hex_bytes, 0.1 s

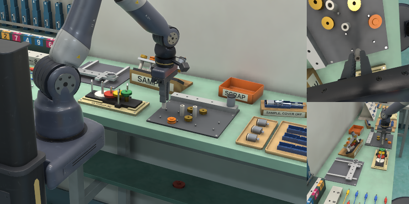R 48 727 1593, 0 100 0, -44 0 -90, 13. Base. Camera 782, 1 42 91, 100 -1 0

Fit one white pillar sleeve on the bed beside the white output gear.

71C80576E800800800FFF800800800
